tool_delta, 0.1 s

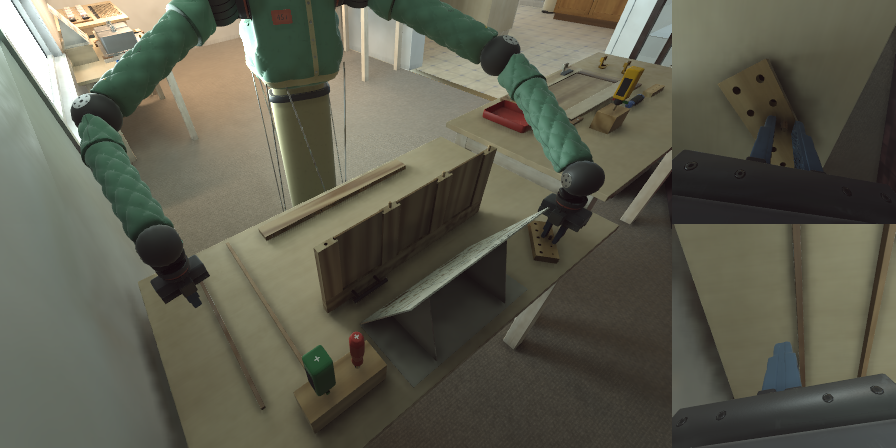R -402 699 472, 0 100 0, 74 0 67, 0. L 579 747 681, 0 100 0, 59 0 -81, 22. Base. Camera 782, -5 69 72, 100 7 0

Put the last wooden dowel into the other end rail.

R500500500500500500500 L500500499500500500478 B500500500
